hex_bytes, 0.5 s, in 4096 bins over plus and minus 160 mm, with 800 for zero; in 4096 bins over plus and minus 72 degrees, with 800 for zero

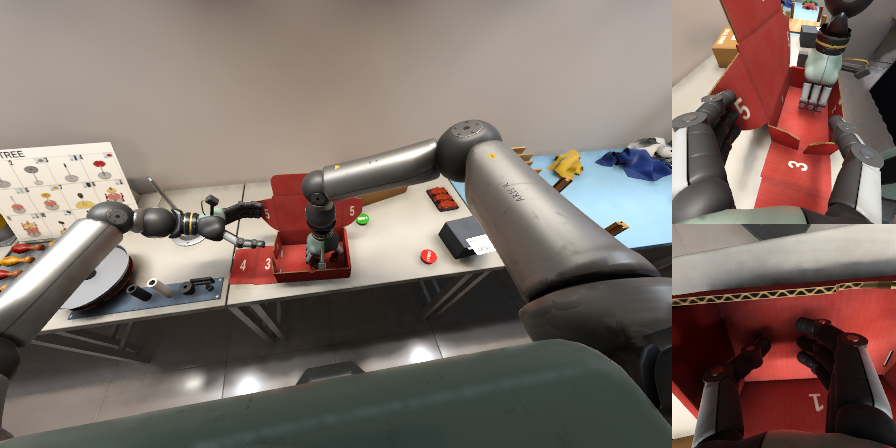R -37 645 364, 0 100 0, -100 0 -8, 30, tips 0 -25 145, 23 22 147, 0 23 147, -23 23 147. L -227 514 397, 89 38 25, 27 0 -96, 107, tips 0 63 146, 23 -61 147, 0 -62 147, -23 -62 147. Base. Head -9 52. Camera 666, 0 78 62, 100 0 0

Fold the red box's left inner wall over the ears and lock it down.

8047FF7FD800800800C0080080D80C80080080080080C8068008008008089237A584D8017E137C80076F80780083F80C80083B80D800839803800800800800800
